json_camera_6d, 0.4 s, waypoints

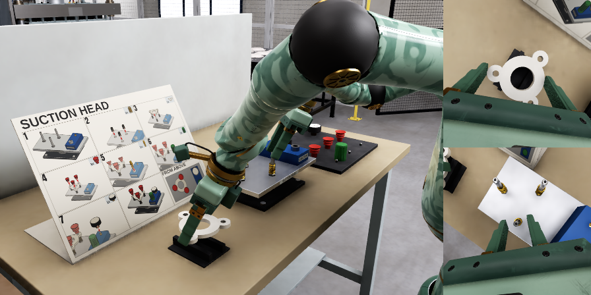R 129 8 987, -43 86 27, -12 -35 93, 36. L -48 149 792, -40 80 45, 34 -33 88, 103. Base. Camera 482, 0 -94 -35
{"right": {"position": [0.129, 0.008, 0.987], "rotation": [-0.897, -0.365, -0.251, -0.119, -0.346, 0.931], "gripper": 0.036}, "left": {"position": [-0.048, 0.149, 0.792], "rotation": [-0.854, -0.501, 0.141, 0.337, -0.327, 0.883], "gripper": 0.103}, "base": [0.000, 0.000, 0.000]}

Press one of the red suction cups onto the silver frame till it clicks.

{"right": {"position": [0.159, -0.035, 1.024], "rotation": [-0.904, -0.400, -0.153, -0.004, -0.349, 0.937], "gripper": 0.036}, "left": {"position": [-0.021, 0.078, 0.820], "rotation": [-0.830, -0.519, 0.205, 0.411, -0.320, 0.854], "gripper": 0.090}, "base": [0.000, 0.000, 0.000]}
